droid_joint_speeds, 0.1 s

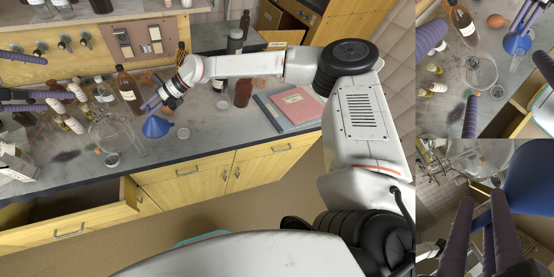R joints 102 33 70 94 139 43 -17, 616 88 169, -3 83 -56, 52 -47 -71, 26. L joints 140 86 67 125 89 69 -16, 556 270 359, 58 -51 -63, -64 -77 3, 116. Torso joints 782. Camera 126 -17 630, 55 -15 -82, -26 -97 0

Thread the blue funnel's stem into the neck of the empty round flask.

[0.32, 0.06, -0.02, 0.08, 0.08, 0.07, -0.09, 0.82, 0.02, -0.12, 0.02, -0.06, 0.03, 0.06, 0.12, 0.34, -0.005]
